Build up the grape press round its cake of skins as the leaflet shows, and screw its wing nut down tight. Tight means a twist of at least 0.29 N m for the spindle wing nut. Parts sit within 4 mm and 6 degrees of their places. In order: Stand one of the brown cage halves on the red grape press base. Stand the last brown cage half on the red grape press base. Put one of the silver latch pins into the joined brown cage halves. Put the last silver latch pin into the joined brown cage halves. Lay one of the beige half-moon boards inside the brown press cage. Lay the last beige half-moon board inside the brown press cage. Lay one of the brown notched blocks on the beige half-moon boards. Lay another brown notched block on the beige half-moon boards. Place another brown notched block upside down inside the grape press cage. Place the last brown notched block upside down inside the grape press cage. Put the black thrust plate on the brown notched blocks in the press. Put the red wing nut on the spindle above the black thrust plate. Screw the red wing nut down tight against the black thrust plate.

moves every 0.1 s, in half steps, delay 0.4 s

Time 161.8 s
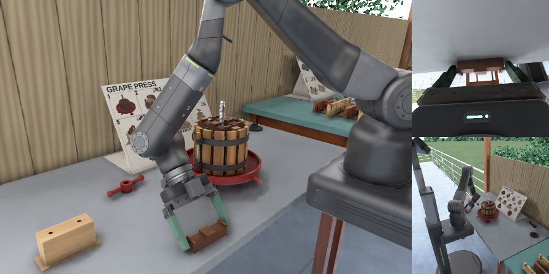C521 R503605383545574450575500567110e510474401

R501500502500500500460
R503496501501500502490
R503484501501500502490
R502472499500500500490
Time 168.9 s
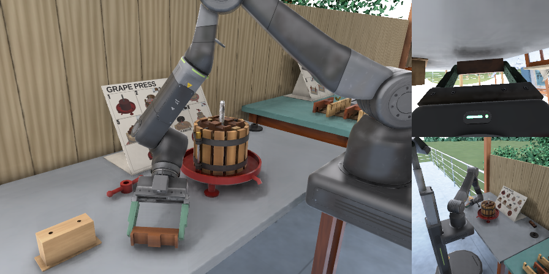C521 R476600377495559419600501494097e509476415

hold
R503480501
R504458503
R505430509504506500500
R504408516508512498500
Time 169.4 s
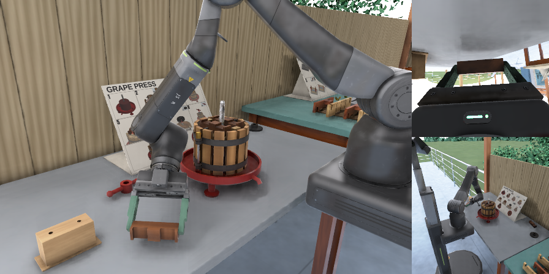C521 R476597377495559419600500494097e510474415

R507394530514520497500
R509394545520530496500
R512398560527540495500
R516406571531548490500
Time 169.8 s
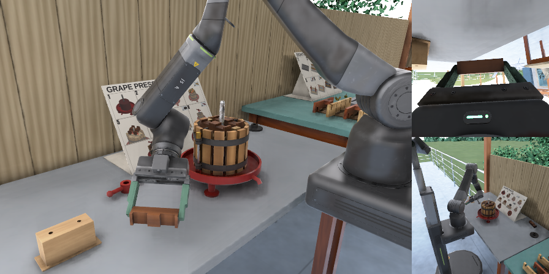C521 R476586378493561421600500491097e515467415

R519414585536556483500
R522422595538564477500
R526434598538566473500
R528444598536566469500
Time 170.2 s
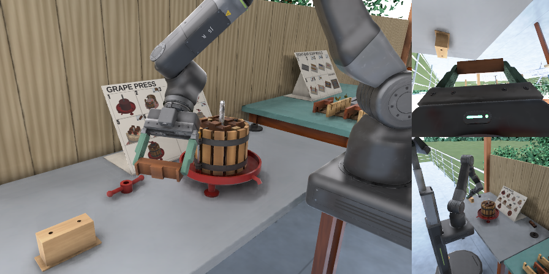C521 R478564389477573436594500466097e537444414

R531452599530568463500
R535458602525570459500
R538466604521572455500
R539470602516572450500
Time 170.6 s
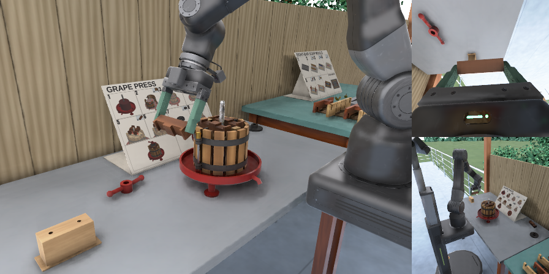C521 R483548409471591471568499427097e562430410

R542476598508572448500
R543482593501572447500
R543490588493572449500
R541496585487572450500
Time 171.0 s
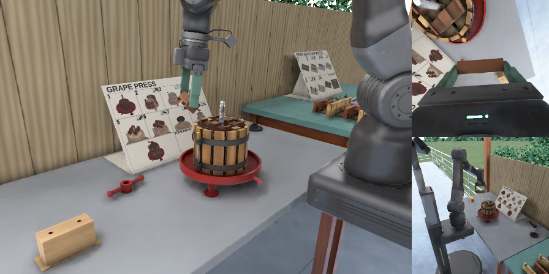C521 R491539431494600497521499402097e568427410

R538506579481568453500
R534518570479560461500
R527536549481546474500
R521552527487530484500
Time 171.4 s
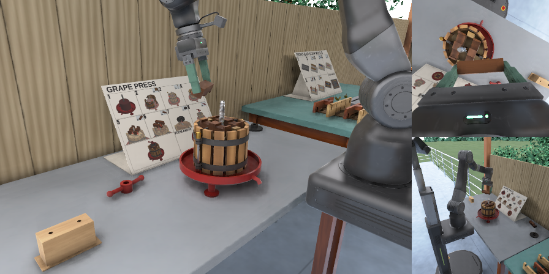C521 R500536451528595489467499406097e557433419

R515562508493514492500
R512566496
R507554492
R506536494
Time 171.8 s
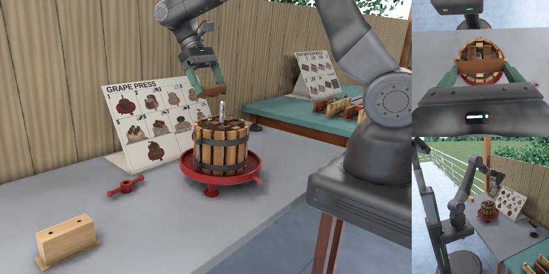C521 R506542464541583461432500427097e545443436

R504518498
hold
hold
R502498499
